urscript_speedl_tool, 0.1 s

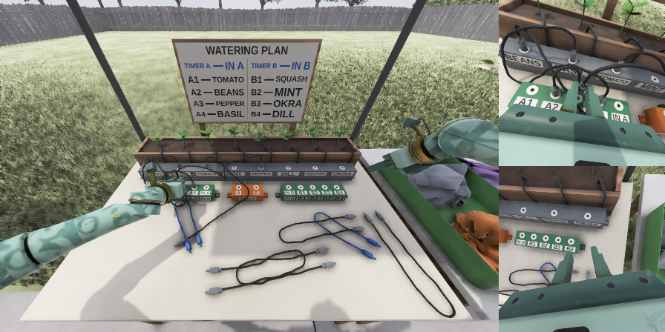R 425 377 401, -16 86 48, 94 -1 34, 34. L -277 482 435, 0 50 86, 100 1 0, 15. Base. Head 0 43. Camera 574, 0 68 73, 100 0 0

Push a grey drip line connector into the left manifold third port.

speedl(in_tool([0.000, 0.000, 0.000, 0.00, 0.00, 0.00]), a=5) # right
rq_move(177) # right
speedl(in_tool([-0.032, 0.002, 0.018, 0.01, -0.07, -0.03]), a=5) # left
rq_move(255) # left
set_base([0.000, 0.000, 0.00])
set_head([0.00, 0.00])
